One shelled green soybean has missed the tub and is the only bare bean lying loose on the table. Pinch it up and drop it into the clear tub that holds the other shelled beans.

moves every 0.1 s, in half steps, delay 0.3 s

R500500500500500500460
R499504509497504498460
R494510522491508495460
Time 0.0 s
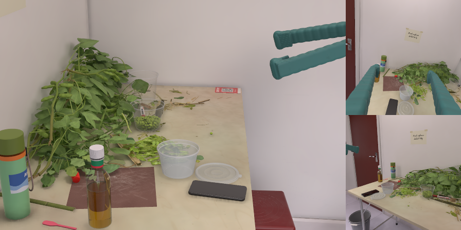C520 R561572548407530523521491597190e728487618

R488518542486516492500
R484526561481522489460
R480532572479524485460
R479536581477526484460
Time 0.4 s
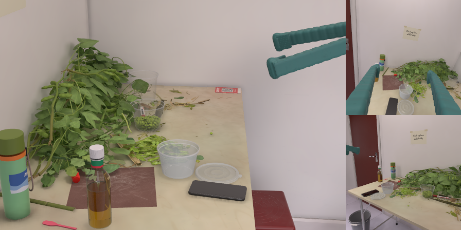C520 R560573551409533526525494597185e728487618

R478538583479526485460
R479538581479526485460
R479538581478528486460
R479540581478528486460
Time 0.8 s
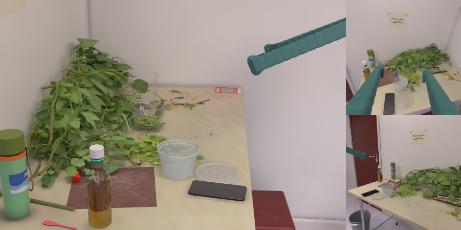C520 R556580566419547534541506591150e728487616

R477542580479526485460
R479540581481526486460
R480542579481526486460
R480544579481528486460
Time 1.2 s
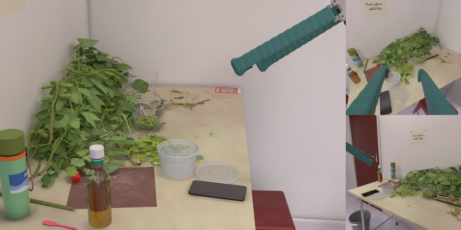C520 R551589583431562539559515580114e726487613

R478544578480528488460
R479546576480526488460
R481548577481526486465
R479548576481526486500
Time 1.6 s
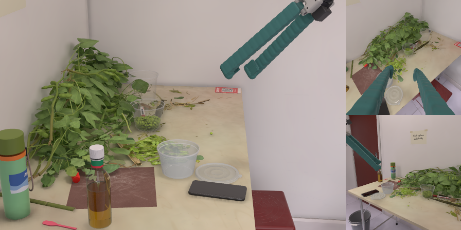C520 R547598600446575539574520564078e720487608

R479550574481528486500
R480550575481528486500
R480552572481526486500
R482554571482526487500
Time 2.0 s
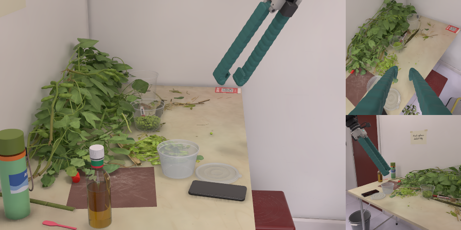C520 R543608616462586534586520546042e708488606

R482556568482526487500
R482560568481526486500
R481562566480526488500
R483564562481526486500
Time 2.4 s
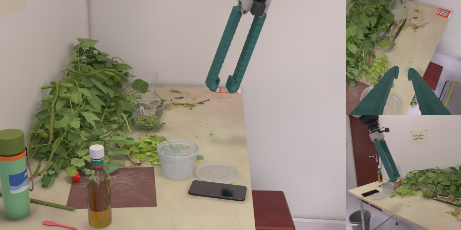C520 R539619631477594525595516526038e690490608

R485568556481526486500
R486574554481526486500
R488574547484522488500
R490574536488516493500
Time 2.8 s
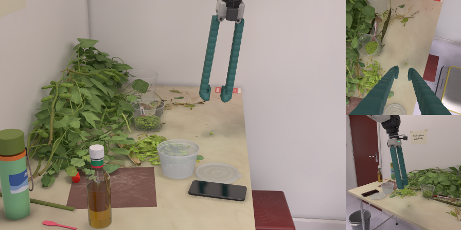C520 R536630643490599513599510508038e671495615

R493568524493508496500
R497558517
R499544506
R501528503
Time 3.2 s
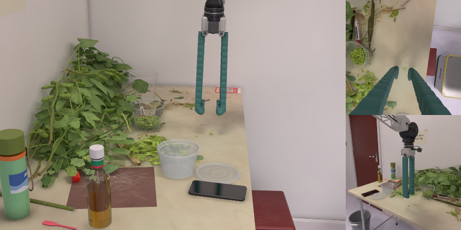C520 R533648654500600500600500490038e653502625

R499516502
hold
hold
hold
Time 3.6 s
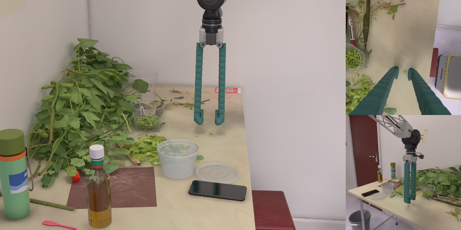C520 R533656655501600499600499490038e649504627

hold
R509506494500500500478
R514516488
R513526489502502501500
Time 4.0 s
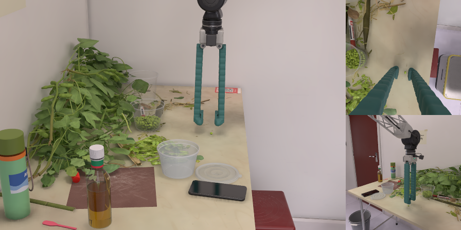C520 R533657655500600500600500490038e649504627

R506534494
R502530497
R500522500
R500512500
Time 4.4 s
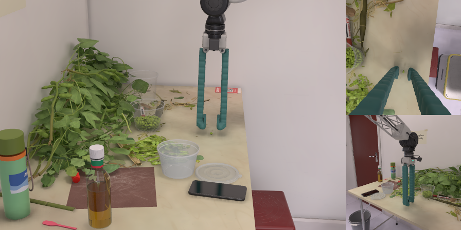C520 R535660654500600500599500490036e650503626

R500510500
hold
hold
R510500499
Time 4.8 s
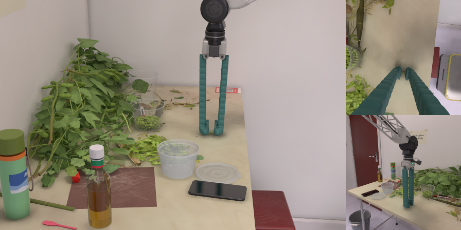C520 R535665653500600500599500489016e648504626

R520498498500498500500
R533498496
R540498496
R550498495
R554498496
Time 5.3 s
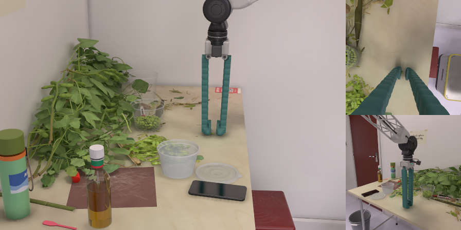C520 R537665653500600500599500490016e650503626

R556500497498500499500
R554500496
R550500495
R543498496
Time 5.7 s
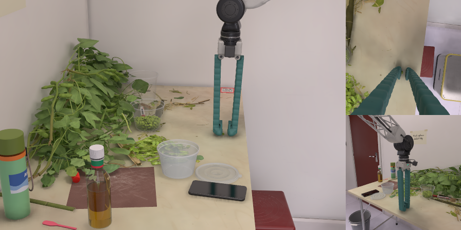C520 R546665652499600500600501490016e658500625

R532498498
R520500498
R510500499
hold
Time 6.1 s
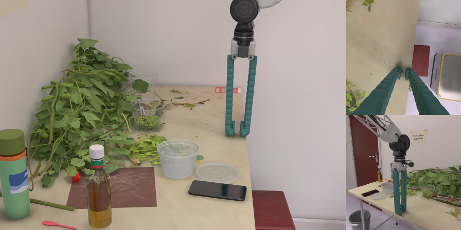C520 R557665651499600500600501490016e667496623

hold
hold
R510500499501500498500
R520502498
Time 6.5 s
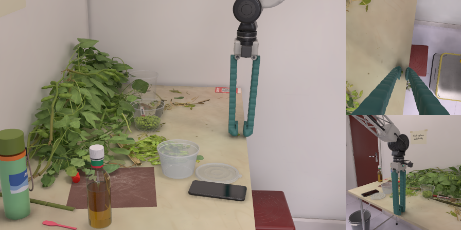C520 R560665651500600500600500490016e669496623

R517502499500500507500
R510504499502502515500
R510504499503502523500
R508504498502500527500
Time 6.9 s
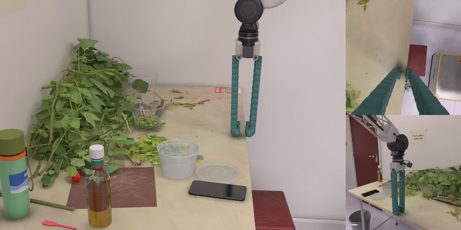C520 R562665651500600500600500490016e669495623

R507504500502498532500
R505506499503500534500
R504504500504500533500
R503504499504500528500
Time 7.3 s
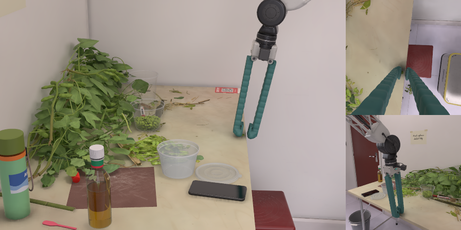C520 R563666650482598502598518490016e683492620

R502502501501500517500
hold
R500500500500500500500
R500500500501500498491
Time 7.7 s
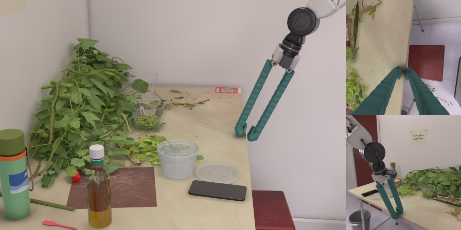C520 R564667650461592504592539491016e699489616

hold
hold
hold
hold
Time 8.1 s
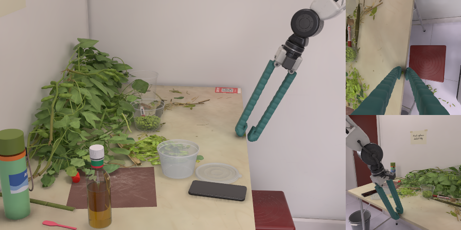C520 R564667650460592504591540491016e701488616

hold
hold
hold
R500498500500500500497
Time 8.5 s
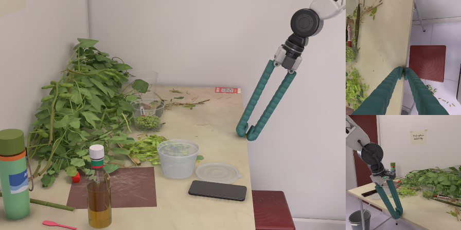C520 R564667650460592504591540491008e701488616

R503494499
R500488500
R497480501
R489474503
R476464504501502503500
R455452508500504504500
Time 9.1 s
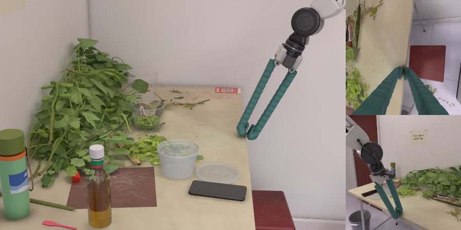C520 R565666650460592504591540491007e702488615

R437442511500504507500
R421440515501504505500
R411442516501504505500
R404448519500504507500
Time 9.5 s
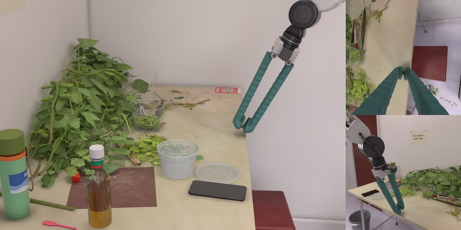C520 R560658651459591505590541489007e703488615

R401454520501504510500
R401460520501504510500
R399464520502504508500
R396472521502504508500
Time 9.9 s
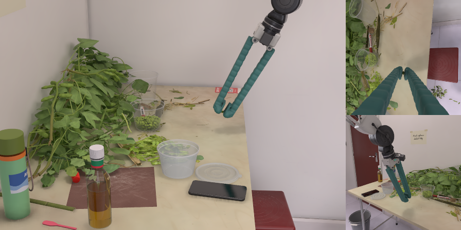C520 R542646655457590507589544487007e696489617

R396478521501504510500
R396482521501504510500
R393488522503504511500
R391498520503504511500
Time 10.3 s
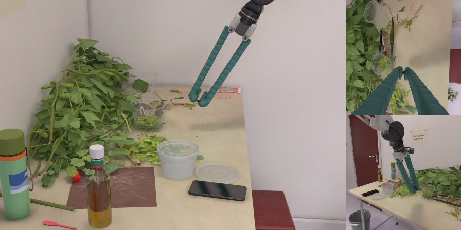C520 R520638660454588509587547485007e682492620

R396504521501504510500
R410510518501504510500
R428512515501504510500
R450508509502504508500
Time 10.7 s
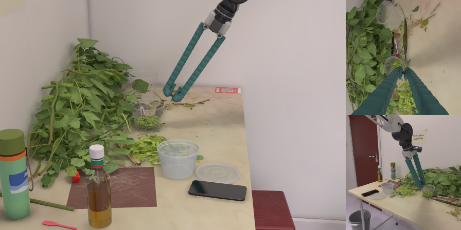C520 R498636664450586511584551483007e666497623

R468508506
R485504502501502505500
hold
hold
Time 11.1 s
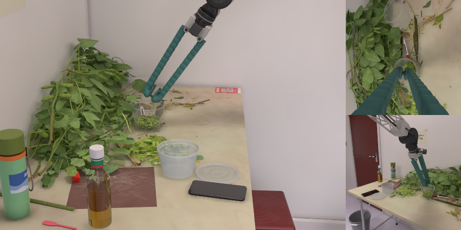C520 R482638668447584512582554480007e654501626

hold
hold
R500518500
R499536502500498500500
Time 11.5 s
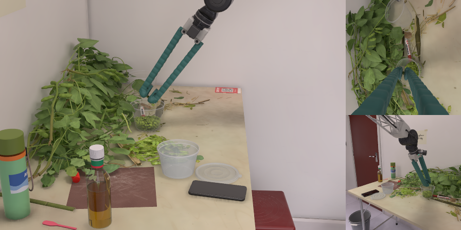C520 R480639668446583513580556480007e653502626

R499536502
R502522501500500500513
R502510501
hold
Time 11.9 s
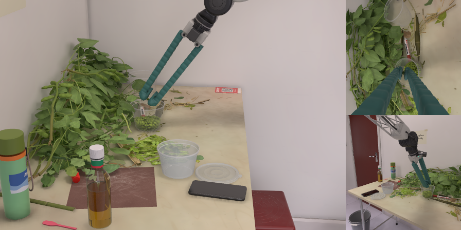C520 R480642668445583513580556480007e652502626

hold
R501500498
hold
R500498500
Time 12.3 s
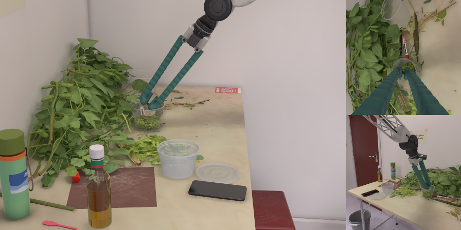C520 R480645668445583513580556480007e651503627

R503486499
R511468497
R522446495
R536432491500500500525
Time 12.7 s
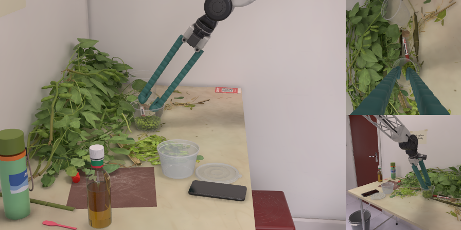C520 R480645668445583513580556480020e651503627

R551428489
R562432486
R565442486
R563454485
